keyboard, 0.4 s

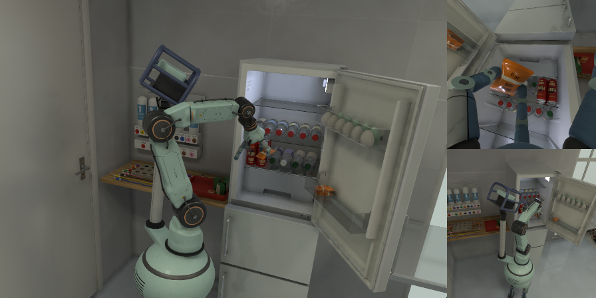R 199 455 1400, 40 83 39, -61 -7 79, 97, tips 0 -47 147, 97 56 127, -8 6 147. Base. Camera 925, 2 31 95, 100 -7 0

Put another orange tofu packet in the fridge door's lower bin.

> x3 B 1 0 -0.7
